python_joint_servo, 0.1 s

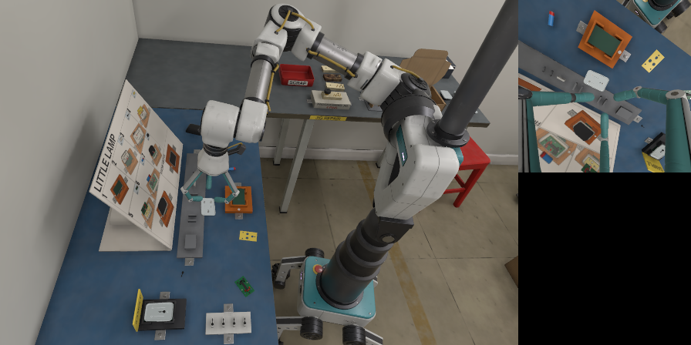R joints 110 17 -104 111 96 -76 -12, 535 66 89, 8 2 -100, -23 97 0, 39, tips 0 -27 177, 22 12 178, -22 12 178. Torso joints 292. Base. Camera 393 627 864, 1 -67 -74, -98 -15 12
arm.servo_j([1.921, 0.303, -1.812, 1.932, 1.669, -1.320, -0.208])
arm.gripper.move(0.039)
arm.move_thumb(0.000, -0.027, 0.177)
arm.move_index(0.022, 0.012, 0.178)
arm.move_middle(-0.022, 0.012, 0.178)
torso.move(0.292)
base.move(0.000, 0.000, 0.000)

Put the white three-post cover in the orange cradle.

arm.servo_j([1.878, 0.359, -1.882, 1.986, 1.555, -1.256, -0.225])
arm.gripper.move(0.000)
arm.move_thumb(0.000, -0.009, 0.168)
arm.move_index(0.001, 0.000, 0.166)
arm.move_middle(-0.001, 0.000, 0.166)
torso.move(0.294)
